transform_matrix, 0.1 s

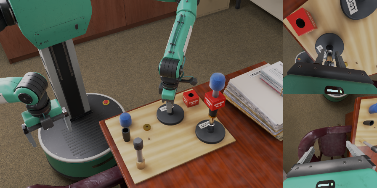R 651 -225 247, 0 0 -100, 0 100 0, 110. L 616 263 66, 0 0 -100, 71 -71 0, 36. Camera 1372 -248 1036, -64 32 -70, 50 86 -6
right matrix: -1.000 0.000 0.004 0.651 0.000 1.000 0.003 -0.225 -0.004 0.003 -1.000 0.247; gripper: 0.110
left matrix: 0.706 0.708 0.000 0.616 0.708 -0.706 0.003 0.263 0.002 -0.002 -1.000 0.066; gripper: 0.036

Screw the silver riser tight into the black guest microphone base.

left matrix: 0.316 0.949 -0.003 0.616 0.949 -0.316 0.002 0.263 0.001 -0.003 -1.000 0.067
